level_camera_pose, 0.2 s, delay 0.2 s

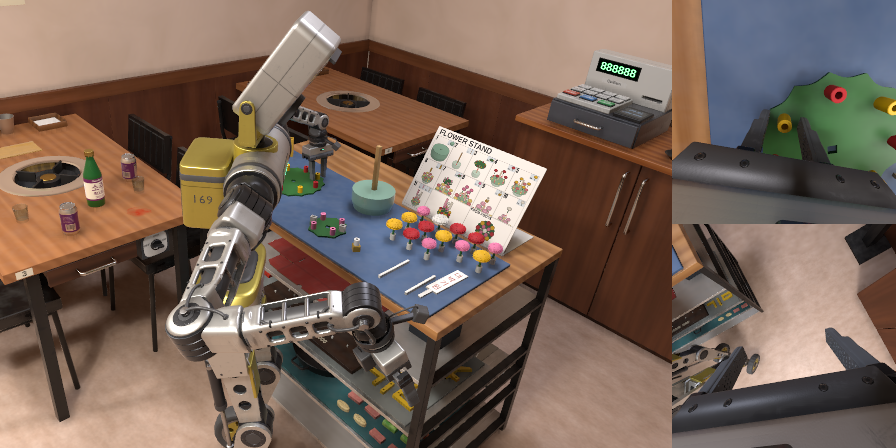R 163 781 795, 38 91 20, 46 0 -89, 110. L 3 969 1997, 5 100 -6, -77 0 -64, 40. Base. Camera 1000, 4 51 86, 100 -7 0
R541695449538591520546500411110 L501742749505600494423500436040 B500500500

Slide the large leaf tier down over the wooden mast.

L501742749505600494423500436010
